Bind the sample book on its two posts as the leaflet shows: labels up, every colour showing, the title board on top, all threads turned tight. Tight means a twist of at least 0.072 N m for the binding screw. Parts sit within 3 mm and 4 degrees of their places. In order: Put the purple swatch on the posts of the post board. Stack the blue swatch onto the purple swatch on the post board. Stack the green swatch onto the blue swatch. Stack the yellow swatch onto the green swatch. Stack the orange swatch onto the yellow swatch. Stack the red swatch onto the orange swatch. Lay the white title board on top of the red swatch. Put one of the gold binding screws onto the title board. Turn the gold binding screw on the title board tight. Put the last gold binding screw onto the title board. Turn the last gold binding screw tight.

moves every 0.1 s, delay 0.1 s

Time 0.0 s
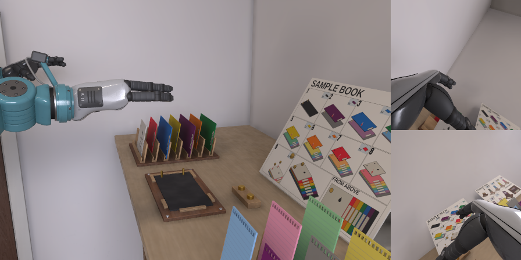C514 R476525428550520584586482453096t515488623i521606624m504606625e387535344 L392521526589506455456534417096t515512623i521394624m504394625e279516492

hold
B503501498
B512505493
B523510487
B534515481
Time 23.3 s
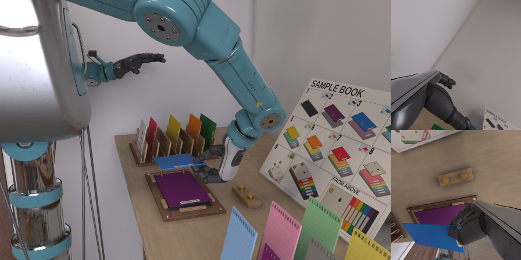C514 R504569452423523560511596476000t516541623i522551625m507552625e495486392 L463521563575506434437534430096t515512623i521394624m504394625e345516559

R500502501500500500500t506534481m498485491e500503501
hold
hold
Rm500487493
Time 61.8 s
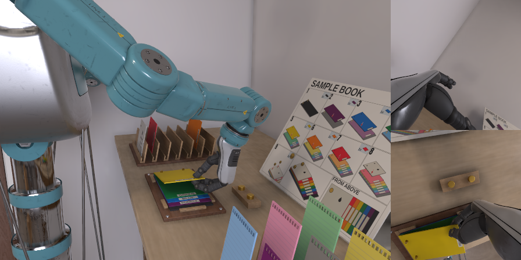C514 R504580459427547549520584450000t514542623i521552625m505555626e481514402 L463521563575506435437534430096t515512623i521394624m504394625e345516559

hold
hold
Rt510534481m500484490
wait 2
R500499500497499497500t505518492i499487494m499491495
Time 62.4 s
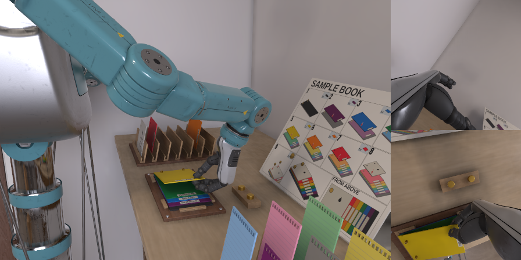C514 R504580459427547549520584450000t515542623i521552625m506555626e481514402 L463521563575506434437534430096t515512623i521394624m504394625e345516559

R500498499494497494500t499500500i499500500m499500500
R501497498492496491500t499499500i499501500m499501500
R501498497491497490500t500499500i499501500m499501500
R502499493493498493500t500499499i500501499m500502499
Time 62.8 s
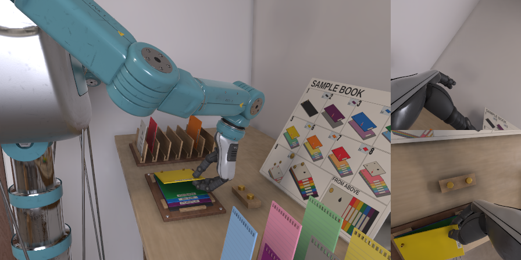C514 R504580459430558542530577444001t514539624i521554626m506556626e481514401 L463521563575506434437534430096t515512623i521394624m504394625e345516559

R503500488t500499499i500502499m500503499
R504500485t501495500i500508500m500506500e502495490
R503498486501500500500t501493501i500508500m499504500
R502492491503499498500t501495501i500505500
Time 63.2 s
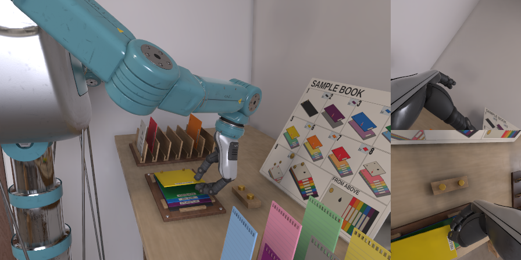C514 R505580453432562538534573441009t514536624i521559625m505561626e481513398 L463521563575506434437534430096t515512623i521394624m504394625e345516559

R501486496506497495500i500501500
R502479501510495490500
R503474505514493487500
R506478514519491485500
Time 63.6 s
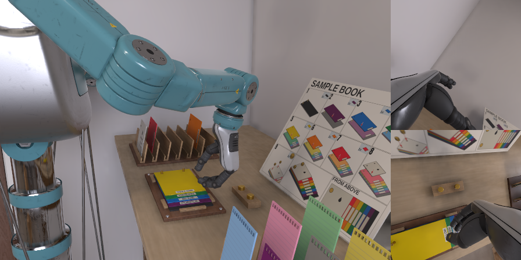C514 R506573453437565542545575452015t515532624i521562625m505562626e480511389 L463521563575506434437534430096t515512623i521394624m504394625e345516559

R511485524522490484500
R514491530524489484500
R515493533525489483500
R515494534525489483500
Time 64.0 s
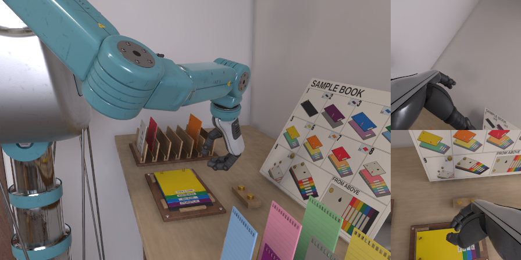C514 R511567463444563554568572485015t515532624i521562625m505562626e477511383 L463521563575506434437534430096t515512623i521394624m504394625e345516559

R516494535525490483500
R516495535525490483500
R515495536524490484500
R510495541520492485500
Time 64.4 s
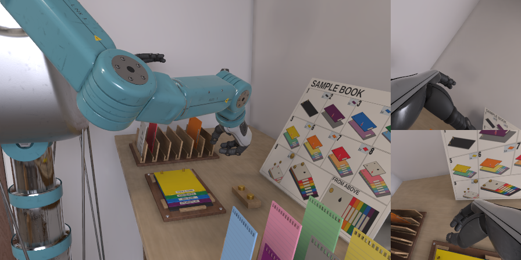C514 R518564479449555567583552520015t515532624i521562625m505562626e474516386 L463521563575506434437534430096t515512623i521394624m504394625e345516559

R502495548514496487500
R494494555508500489500
R487494560503502491500
R484493563500503492500
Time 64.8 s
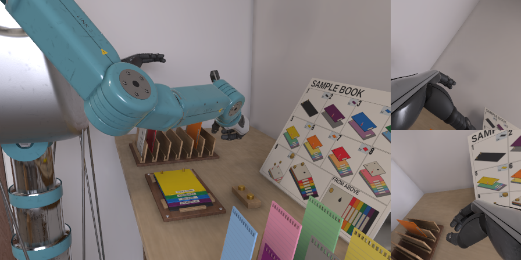C514 R518561500455551573589532532015t515532624i521562625m505562626e473522398 L463521563575506435437534430096t515512623i521394624m504394625e345516559

R484493562499504492500
R485497557499504493500
R486501549500503495500
R489504534500502497500e493501530
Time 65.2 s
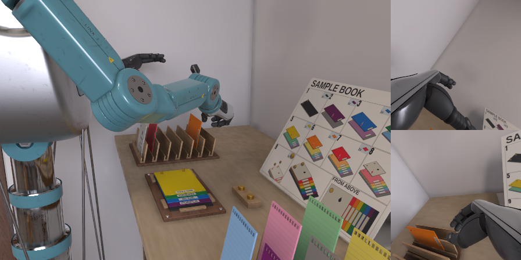C514 R512559525464556575593523528015t515532624i521562625m505562626e470525417 L463521563575506435437534430096t515512623i521394624m504394625e345516559

R493505520500501498500
R497504508
R499502502
hold
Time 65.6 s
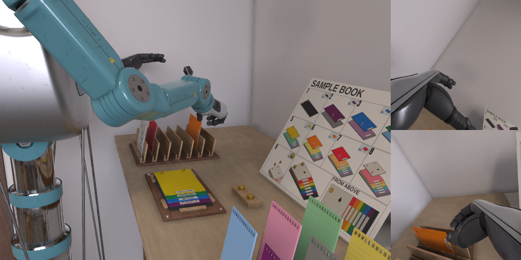C514 R509561533466557575594521527015t515532624i521562625m505562626e468525426 L463521563575506435437534430096t515512623i521394624m504394625e345516558

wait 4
R496506508
R493512516
R491514519
R493513516e499497515
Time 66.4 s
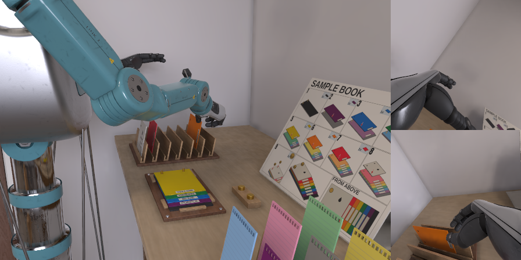C514 R508563536466556575594521527015t515532624i521562625m505562626e467525429 L463521563575506435437534430096t515512623i521394624m504394625e345516558

R494510512e502496510
R497506507e503496507
R498502504
hold
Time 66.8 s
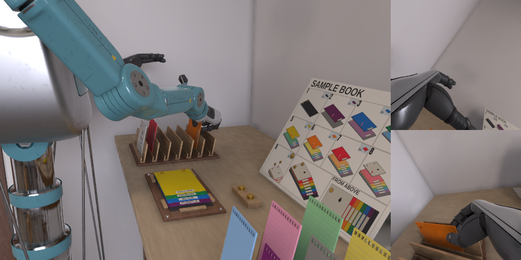C514 R505568541466556575594521527015t515532624i521562625m505562626e467524434 L463521563575506435437534430096t515512623i521394624m504394625e345516559

hold
hold
Rt500505500i500495500m500495500
hold
Rt500505500i500495500m500494500
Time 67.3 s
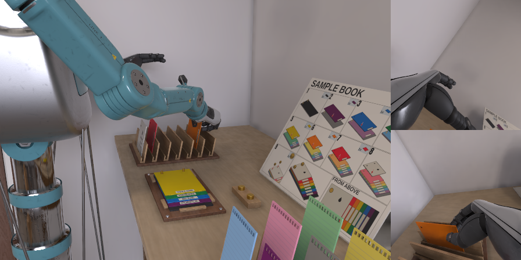C514 R505568541466556575594521527013t515533624i521561625m505561626e467524434 L463521563575506434437534430096t515512623i521394624m504394625e345516559

Rt500505500i500495500m500494500
Rt500505500i500495500m500494500
Rt500505500i500494500m500495500
Rt500507497i500495498m500497498
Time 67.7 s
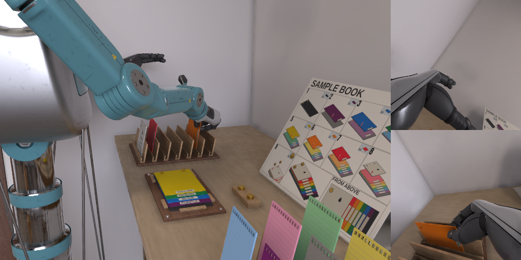C514 R505568541466556575594521527001t515539625i521554626m505554626e467524434 L463521563575506434437534430096t515512623i521394624m504394625e345516559

Rt502521490i499487493m500493495
R501499499t504534481i498479488m500489492
R501496498t505537479i498477487m501487493
R504493491t505535480
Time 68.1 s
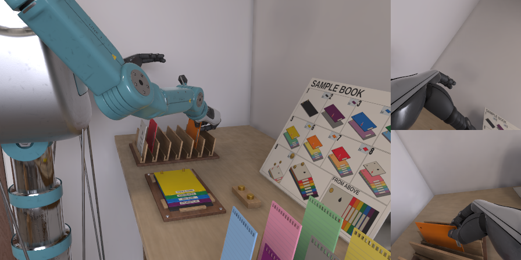C514 R505568541466557575594521527000t515541624i521552625m504553625e467524434 L463521563575506435437534430096t515512623i521394624m504394625e345516559

R507491479
R512491465m496487493
R516491453
R518491445
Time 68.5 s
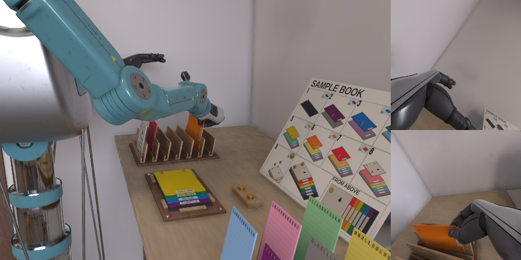C514 R508564533466557575594521527000t515541623i521552625m508553625e468525425 L463521563575506434437534430096t515512623i521394624m504394625e345516559

R518491442e512492446
R517491442e511487447
R517491443
R514494448499500504500
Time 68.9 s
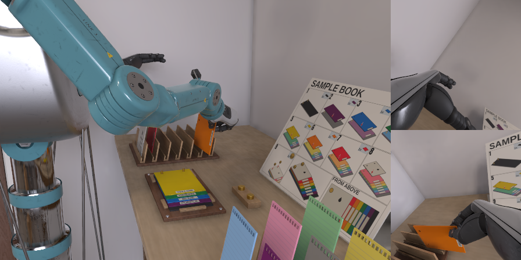C514 R516560509467557575594521526000t514542623i520552625m505553625e473523403 L463521563575506434437534430096t515512623i521394624m504394625e345516559

R507497455496501510500t508534480m500486492
R499501464492502516500
R492504473488504521500
R488507478486504525500m503488493
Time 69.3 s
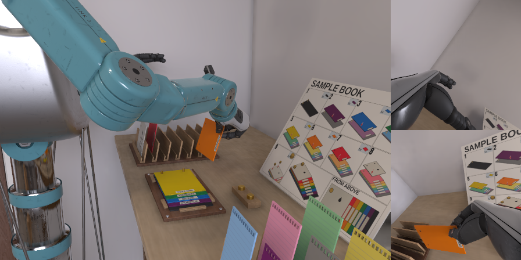C514 R519559489461556573591534523000t515542623i520552625m502552625e474516388 L463521563575506434437534430096t515512623i521394624m504394625e345516559

R486508479485504526500
R486509479485505527500
R486509479485505527500
R485509479485505527500
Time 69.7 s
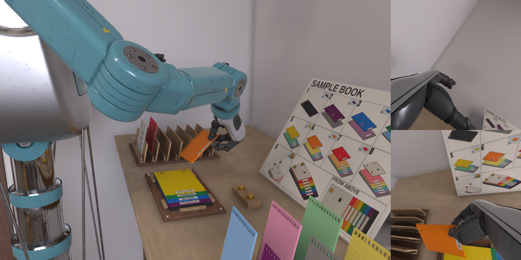C514 R513562480445553565573568506000t515542623i520553625m501552625e478513388 L463521563575506434437534430096t515512623i521394624m504394625e345516558

R486509479486504526500t505534481i499476487e510493507
R486510479486504526500
R486509478485504526500
R487509481487504523500
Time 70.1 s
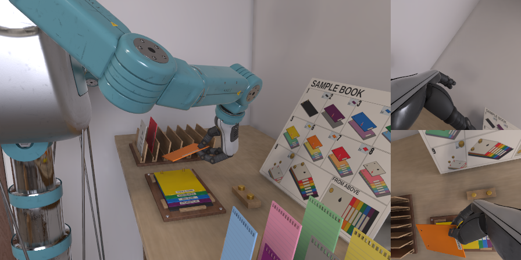C514 R506565470431541559541590485000t515542623i520553625m501552625e481510391 L463521563575506435437534430096t515512623i521394624m504394625e345516559

R489511485490503519500
R492511490493502512500
R497509495496501506500
R499506499
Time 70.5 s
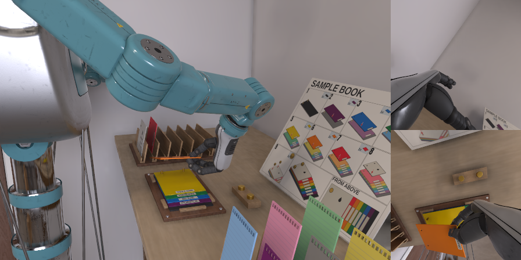C514 R501569463424530557514594470000t515542623i520553625m501552625e482511395 L463521563575506435437534430096t515512623i521394624m504394625e345516559

R500503500
hold
hold
hold
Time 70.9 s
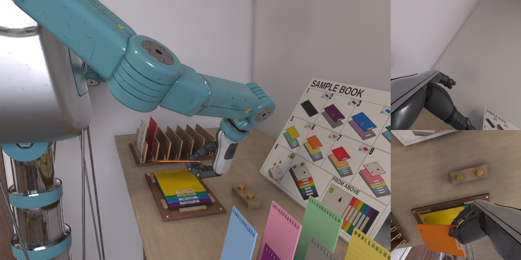C514 R501571463423529557512594468000t515542623i520553625m501552625e482511396 L463521563575506434437534430096t515512623i521394624m504394625e345516559

Rt504533481m504487493
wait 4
R503504499501501494500
R506509498503502489500
R505510499502501492500
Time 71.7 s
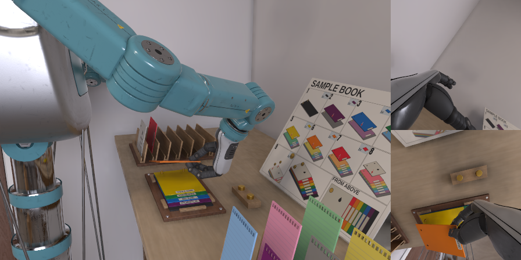C514 R501572463425531558515594469000t515542623i520553625m501552625e482511395 L463521563575506434437534430096t515512623i521394624m504394625e345516559

R501508500501501497500
R500507501t503533481i499475486m504487492
R500506500
R500504500
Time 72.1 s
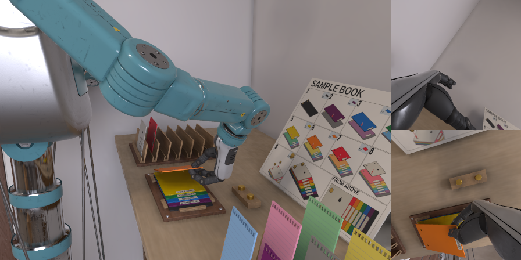C514 R503575463428536559522593471000t515542623i520553625m501552625e480512393 L463521563575506434437534430096t515512623i521394624m504394625e345516559

R500504500499500499500
R500505500498500497500
R499505499496500495500
R499505498495500493500
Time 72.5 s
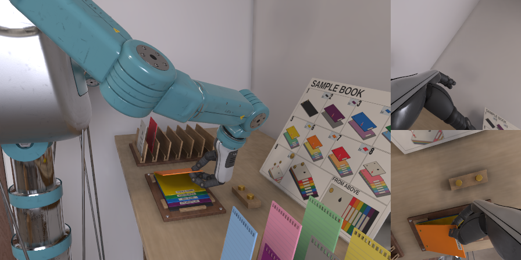C514 R503577463429538559523592469000t514542623i520553625m501552625e480513394 L463521563575506434437534430096t515512623i521394624m504394625e345516559

R500505499496500493500
R500504499498500496500
R500502500499500498500t503533482i499475486m504485491
hold
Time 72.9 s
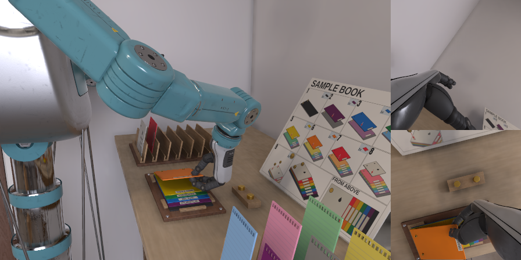C514 R503580462432546557531588465000t514542623i520553625m501552625e480513392 L463521563575506434437534430096t515512623i521394624m504394625e345516559

hold
Rt503532482m502486492
hold
hold
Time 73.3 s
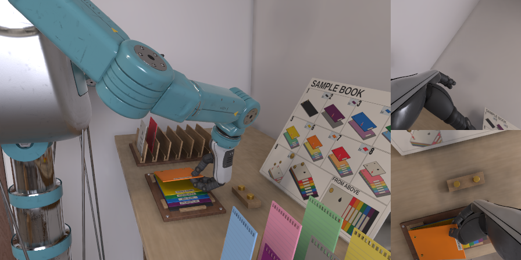C514 R503580462432547557532588464000t514542623i521553625m503553625e480513392 L463521563575506434437534430096t515512623i521394624m504394625e345516559

R500497500497500497500t501517493i499487494m503491496
R500495499494500494500t501500500i501500500m501499500
R500496497492499491500t500499500i500501500m501501500
R501498495491499490500t500499500i500501500m500502500
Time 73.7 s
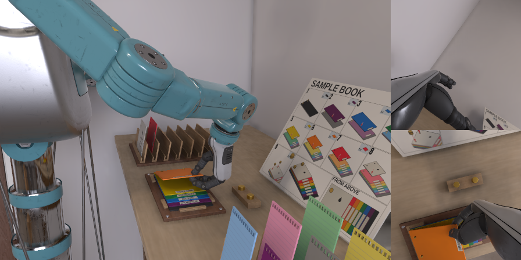C514 R503579462434552555535585461000t514541623i520554625m501553626e480512391 L463521563575506434437534430096t515512623i521394624m504394625e345516559

R502499492494500493500t499499499i500501499m500502499
R503500489t500499499i500502499m500503499
R504500486t500494500i500506500m501507500
R504498486500499500500t501492501i500507500
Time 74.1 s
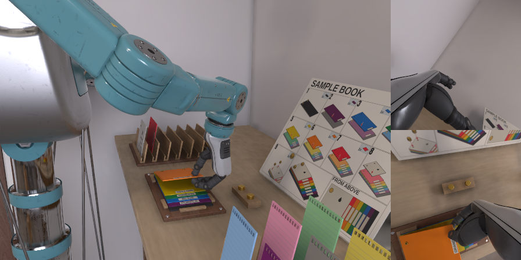C514 R504579459440563549543578454003t514538623i521556625m501556625e480511388 L463521563575506434437534430096t515512623i521394624m504394625e345516559

R502493490502498498500t501495501i500504500m502504500
R500487496504497495500
R498480500508496492500e496490479
R496475503512494489500
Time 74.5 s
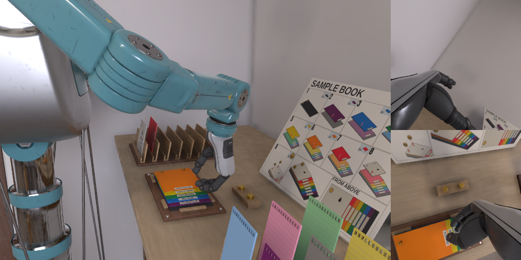C514 R505576455441564550547577457015t515532624i521562625m503561625e479509383 L463521563575506434437534430096t515512623i521394624m504394625e345516559

R492478509516492486500
R488485516520490485500
R485490521522489484500
R484493523523489484500
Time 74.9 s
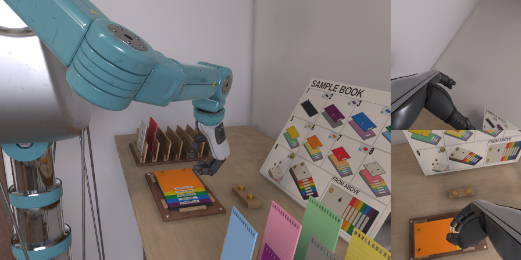C514 R502567459447562557565573481014t515532624i521562625m504561625e474506373 L463521563575506434437534430096t515512623i521394624m504394625e345516559

R483494525524488484500
R483495525524488484500
R483495526523489484500
R483495528521490485500
